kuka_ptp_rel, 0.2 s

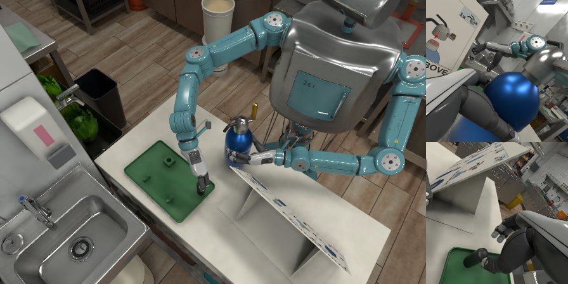R joints 78 44 -71 70 94 -56 -29, 614 -247 119, 3 4 -100, 68 73 5, 44, tips 15 17 125, 24 76 125, 6 77 125. L joints 56 15 -83 88 37 -2 102, 428 -185 137, -33 -94 -12, -94 33 1, 94, tips 15 10 124, 21 -100 125, 5 -99 127. Torso joints 351. Camera 1001 -14 1030, -50 -24 -83, -46 89 2

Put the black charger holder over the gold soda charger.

R: PTP_REL {A1 0.01, A2 -0.12, A3 0.00, A4 -0.20, A5 0.01, A6 -0.03, A7 -0.08}
L: PTP_REL {A1 0.10, A2 0.00, A3 -0.11, A4 -0.12, A5 0.07, A6 0.13, A7 0.06}
L: GRIP(79.5)
